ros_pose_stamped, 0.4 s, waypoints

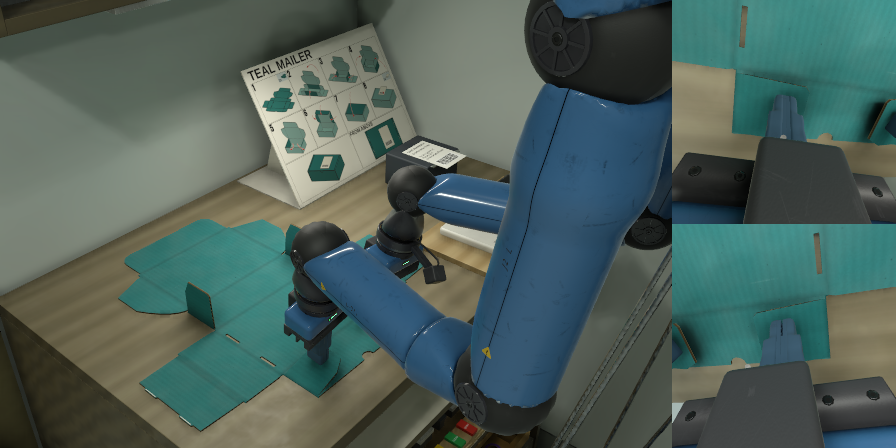R 465 -50 30, 17 13 -98, -3 -99 -14, 0. L 468 92 30, 17 -14 -98, -2 -99 14, 0. Base. Camera -90 706 774, 55 -65 -53, -77 -64 -1
right_pose: {position: {x: 0.4646, y: -0.0498, z: 0.0298}, orientation: {x: -0.994, y: 0.020, z: -0.086, w: 0.066}}
right_gripper: {position: 0.0001}
left_pose: {position: {x: 0.4679, y: 0.0925, z: 0.0298}, orientation: {x: 0.994, y: -0.006, z: 0.086, w: 0.069}}
left_gripper: {position: 0.0000}
base: {forward: 0.0000, left: 0.0000, turn_left: 0.000}

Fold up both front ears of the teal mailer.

right_pose: {position: {x: 0.4642, y: -0.0664, z: 0.0437}, orientation: {x: -0.995, y: 0.017, z: -0.085, w: 0.053}}
right_gripper: {position: 0.0154}
left_pose: {position: {x: 0.4681, y: 0.1088, z: 0.0435}, orientation: {x: 0.995, y: -0.008, z: 0.085, w: 0.055}}
left_gripper: {position: 0.0004}
base: {forward: 0.0004, left: 0.0002, turn_left: 0.000}
